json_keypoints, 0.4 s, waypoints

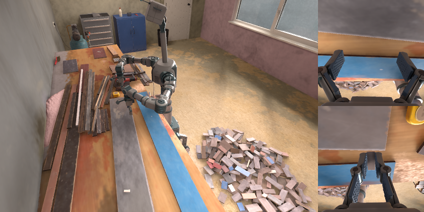R 444 -133 922, -1 0 -100, 0 -100 0, 15. L 441 275 924, 0 0 -100, 0 -100 0, 96. Base. Camera 590 1550 1950, -25 -75 -61, -95 31 0
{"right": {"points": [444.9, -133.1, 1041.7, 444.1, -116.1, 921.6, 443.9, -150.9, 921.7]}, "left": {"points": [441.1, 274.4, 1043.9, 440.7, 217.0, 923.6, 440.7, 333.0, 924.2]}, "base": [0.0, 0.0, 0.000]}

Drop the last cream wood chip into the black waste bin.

{"right": {"points": [443.8, -127.8, 1042.7, 443.5, -118.9, 922.6, 443.2, -139.3, 922.8]}, "left": {"points": [440.2, 279.5, 1042.9, 440.1, 221.3, 923.0, 440.1, 337.3, 922.8]}, "base": [-7.7, 78.6, -0.063]}
